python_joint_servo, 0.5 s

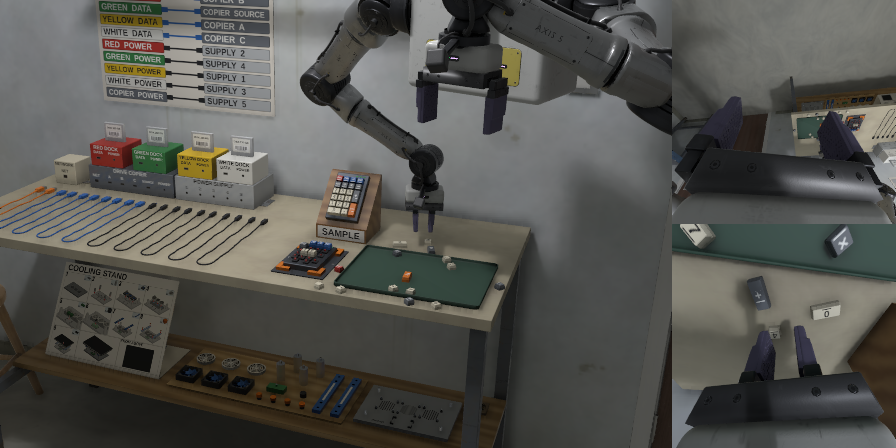R joints -33 53 -85 111 -33 -61 69, -176 -253 57, 0 0 -100, 58 -82 0, 27. L joints 77 41 -58 102 85 -115 57, 523 226 537, 0 0 -100, 0 -100 0, 94. Torso joints 587. Base. Camera 1516 783 800, -74 -58 -35, -62 79 1
right.servo_j([-0.569, 0.917, -1.481, 1.932, -0.580, -1.063, 1.204])
right.gripper.move(0.027)
left.servo_j([1.348, 0.709, -1.009, 1.778, 1.481, -2.008, 1.002])
left.gripper.move(0.094)
torso.move(0.587)
base.move(0.000, 0.000, 0.000)

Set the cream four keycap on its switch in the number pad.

right.servo_j([-0.605, 0.851, -1.452, 1.835, -0.615, -1.031, 1.321])
